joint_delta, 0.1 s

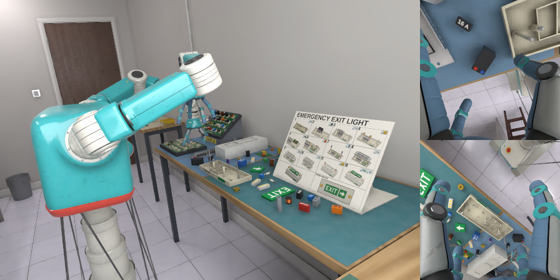R joints 109 36 -70 90 111 -98 -10, 414 -37 307, 0 0 -100, 0 100 0, 126, tips 0 -73 123, 72 0 123, 0 72 123, -72 0 123. L joints 108 58 -117 89 -64 63 -22, 518 284 130, 0 0 -100, 48 -88 0, 86, tips 0 50 123, 96 0 109, 0 -50 123, -96 0 109. Torso joints 377. Base. Camera 31 -1035 486, 38 89 -25, 90 -42 -11

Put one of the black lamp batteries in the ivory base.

R499501500500500500498500 L499497501495502502498500t500500500i500500500m500500500r500500500 B495499527
